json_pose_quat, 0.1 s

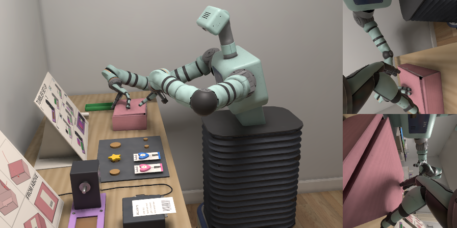R 602 -46 76, 26 58 -78, -76 62 21, 81, tips 13 -11 103, 19 88 104, 3 90 105. L 487 71 137, 63 -32 -71, 48 88 3, 81, tips 12 10 103, 18 -86 105, 3 -88 105. Base. Camera 563 1688 690, -11 -93 -36, -99 12 -3
{"right": {"position": [0.602, -0.046, 0.076], "rotation": [0.246, -0.373, 0.865, 0.227], "gripper": 0.081, "thumb": [0.013, -0.011, 0.103], "index": [0.019, 0.088, 0.104], "middle": [0.003, 0.090, 0.105]}, "left": {"position": [0.487, 0.071, 0.137], "rotation": [0.372, 0.234, 0.894, -0.083], "gripper": 0.081, "thumb": [0.012, 0.010, 0.103], "index": [0.018, -0.086, 0.105], "middle": [0.003, -0.088, 0.105]}, "base": [0.000, 0.000, 0.000]}

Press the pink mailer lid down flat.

{"right": {"position": [0.602, -0.046, 0.071], "rotation": [0.258, -0.387, 0.862, 0.204], "thumb": [0.013, -0.010, 0.103], "index": [0.022, 0.089, 0.105]}, "left": {"position": [0.488, 0.091, 0.154], "rotation": [0.370, 0.235, 0.895, -0.084], "thumb": [0.013, 0.010, 0.104], "index": [0.018, -0.088, 0.105], "middle": [0.004, -0.089, 0.105]}}
